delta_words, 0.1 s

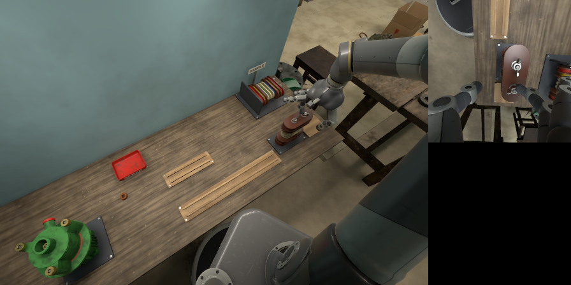R 388 643 485, 0 100 0, -53 0 85, 70, tips 0 -49 176, 30 122 160, 0 44 178, -30 123 158. Base. Head 29 60. Camera 846, 0 87 50, 100 0 0

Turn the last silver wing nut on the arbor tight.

R right 18 down 1 away 10 tipaway 0 open 6t500500500i500504496m500506500r500501499 B500500500
